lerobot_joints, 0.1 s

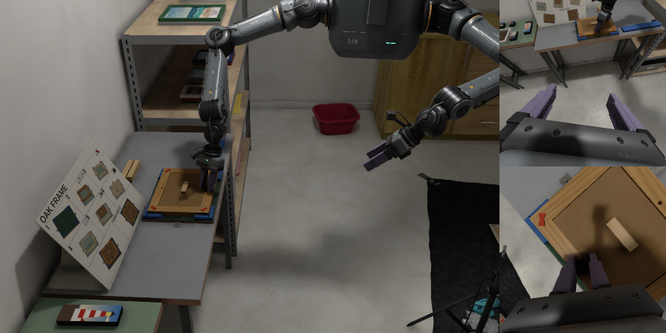R joints 38 72 -76 82 -34 -19 -67, 444 -551 39, 32 -13 -94, -38 -93 0, 27. L joints 77 40 -92 96 -39 13 -136, 522 17 271, 6 -74 -67, -97 11 -22, 94. Torso joints 605. Base. Camera 1772 -76 1061, -81 -19 -56, -21 98 -2
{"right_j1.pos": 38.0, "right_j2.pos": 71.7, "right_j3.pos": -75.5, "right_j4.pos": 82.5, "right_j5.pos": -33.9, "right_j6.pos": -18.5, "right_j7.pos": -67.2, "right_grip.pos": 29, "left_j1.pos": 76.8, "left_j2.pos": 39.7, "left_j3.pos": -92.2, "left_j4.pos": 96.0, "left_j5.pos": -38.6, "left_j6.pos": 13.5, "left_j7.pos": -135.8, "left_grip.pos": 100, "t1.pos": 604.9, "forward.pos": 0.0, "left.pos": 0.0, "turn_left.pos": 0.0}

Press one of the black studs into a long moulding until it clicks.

{"right_j1.pos": 38.2, "right_j2.pos": 71.6, "right_j3.pos": -75.4, "right_j4.pos": 82.4, "right_j5.pos": -34.4, "right_j6.pos": -18.6, "right_j7.pos": -67.2, "right_grip.pos": 40, "left_j1.pos": 76.8, "left_j2.pos": 39.7, "left_j3.pos": -92.2, "left_j4.pos": 96.0, "left_j5.pos": -38.6, "left_j6.pos": 13.5, "left_j7.pos": -135.8, "left_grip.pos": 100, "t1.pos": 605.2, "forward.pos": -0.1, "left.pos": 0.2, "turn_left.pos": 0.0}
